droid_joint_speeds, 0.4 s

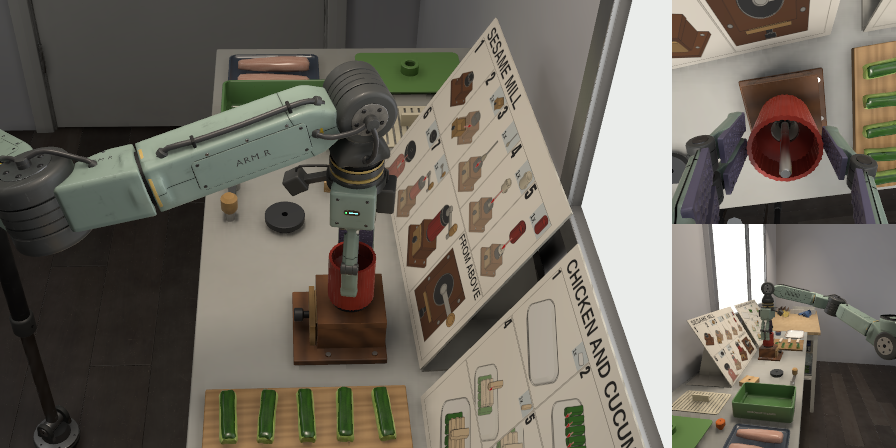R joints 30 107 -82 72 104 -102 25, 813 80 124, 0 0 -100, 35 -94 0, 69. Torso joints 555. Base. Camera 1185 -740 1006, -32 67 -67, 89 45 2

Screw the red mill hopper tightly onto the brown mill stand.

[0.00, 0.00, 0.00, -0.01, 0.00, 0.00, -0.02, 0.61, 0.000, 0.000, 0.000, 0.000]
